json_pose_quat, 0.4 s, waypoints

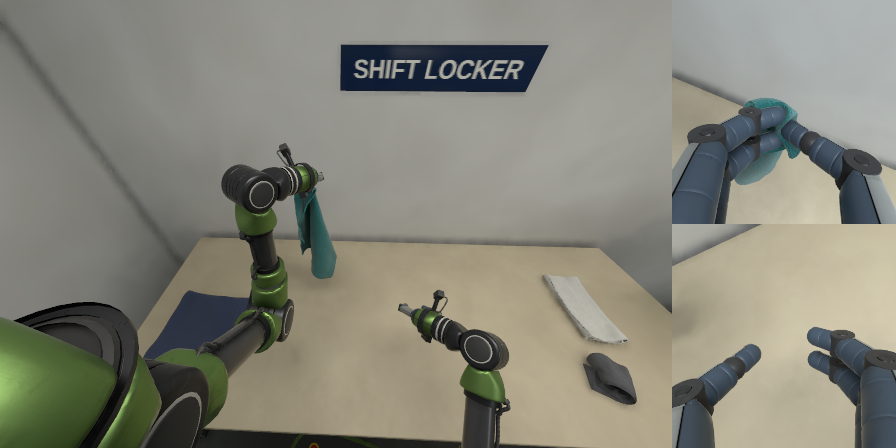R 501 -127 1012, 65 15 -74, 3 -98 -18, 40, tips 0 -29 146, 12 28 147, -12 28 147. L 611 238 1338, 80 18 -58, 40 -87 28, 0, tips 0 6 142, 12 -8 144, -12 -8 144. Base. Head 15 42. Camera 114 22 1670, 72 19 -67, 26 -97 0
{"right": {"position": [0.501, -0.127, 1.012], "rotation": [0.088, -0.933, 0.018, -0.347], "gripper": 0.040, "thumb": [0.000, -0.029, 0.146], "index": [0.012, 0.028, 0.147], "middle": [-0.012, 0.028, 0.147]}, "left": {"position": [0.611, 0.238, 1.338], "rotation": [0.028, 0.852, 0.251, 0.459], "gripper": 0.000, "thumb": [0.000, 0.006, 0.142], "index": [0.012, -0.008, 0.144], "middle": [-0.012, -0.008, 0.144]}, "base": [0.000, 0.000, 0.000], "head": [0.260, 0.733]}

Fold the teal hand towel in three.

{"right": {"position": [0.499, -0.127, 1.012], "rotation": [0.077, -0.929, 0.008, -0.363]}, "left": {"position": [0.615, 0.221, 1.335], "rotation": [0.030, 0.851, 0.247, 0.462], "thumb": [0.000, -0.008, 0.134], "index": [0.012, 0.003, 0.139], "middle": [-0.012, 0.004, 0.139]}, "head": [0.262, 0.733]}
